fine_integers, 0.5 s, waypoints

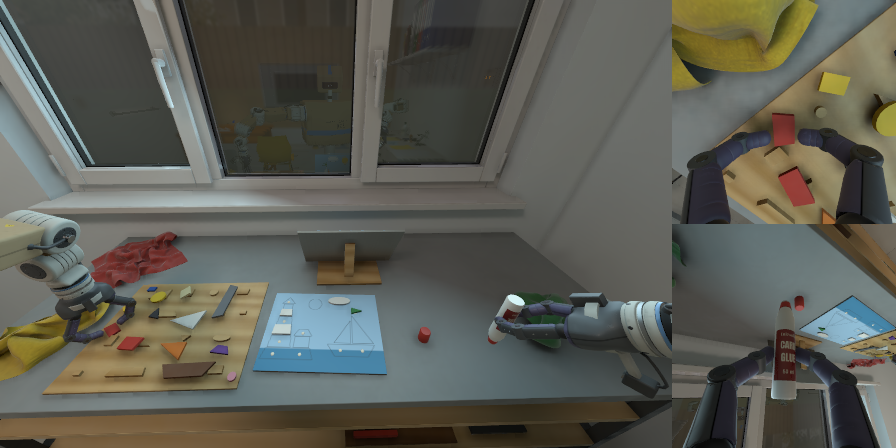R 440 -217 194, 50 48 -72, -68 73 1, 19, tips 0 -17 146, 0 18 146. L 313 669 12, 0 0 -100, 94 -35 0, 27, tips 0 22 130, 0 -21 130. Base. Head 14 31. Camera 116 23 548, 83 21 -52, 25 -97 0
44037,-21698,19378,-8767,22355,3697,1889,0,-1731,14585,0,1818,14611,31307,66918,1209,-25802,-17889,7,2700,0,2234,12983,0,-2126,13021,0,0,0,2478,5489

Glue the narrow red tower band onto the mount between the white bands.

44066,-21788,19285,-8655,22340,3722,277,0,483,13555,0,-1276,13107,31307,66918,809,-25807,-17905,-27,2115,0,1734,12983,0,-1626,13021,1,-1,-1,2470,5487
